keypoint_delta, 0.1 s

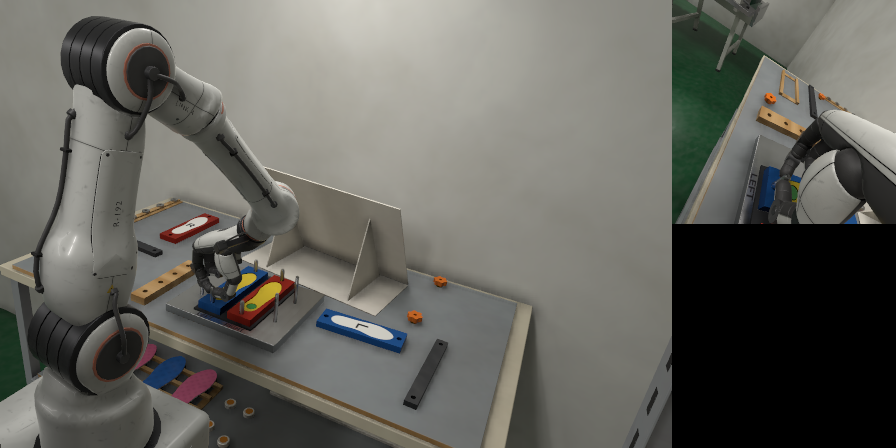R -200 613 973, -3 100 4, -77 -5 63, 0, tips 24 53 154, 26 77 156, 9 64 89, -14 60 80, -31 59 73. Base. Camera 683, 4 39 92, 99 -11 0

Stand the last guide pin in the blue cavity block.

R500507500504500496497500502t503521489i504481488m500500500r500500500l501499500 B500500500
